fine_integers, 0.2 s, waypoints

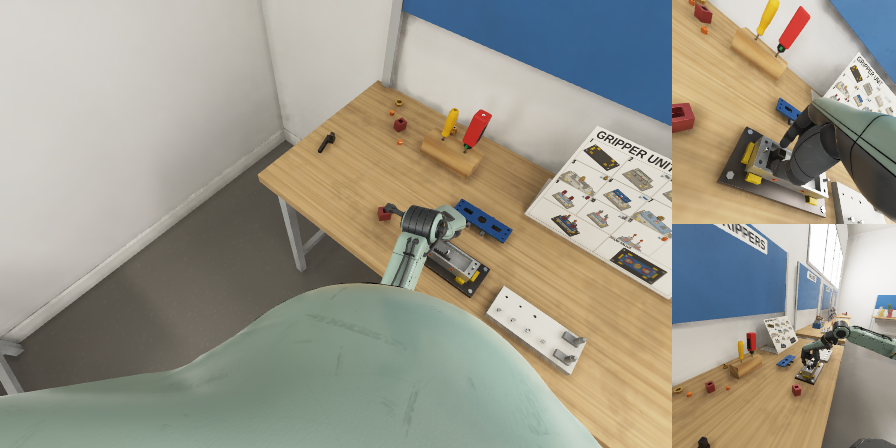R 587 -149 73, 1 -7 -100, 81 -59 5, 13, tips 19 34 148, 20 79 150, 8 53 87, -13 49 79. Base. Camera 95 16 887, 49 12 -86, 24 -97 0
58674,-14906,7262,27440,13879,-397,1281,1918,3378,14842,2031,7882,15011,823,5256,8730,-1329,4878,7892,0,0,0

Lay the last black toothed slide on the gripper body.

58677,-14909,8253,27439,13879,-395,1242,1881,3322,14844,2061,7853,15011,820,5279,8914,-1327,4885,7892,-5,0,-3
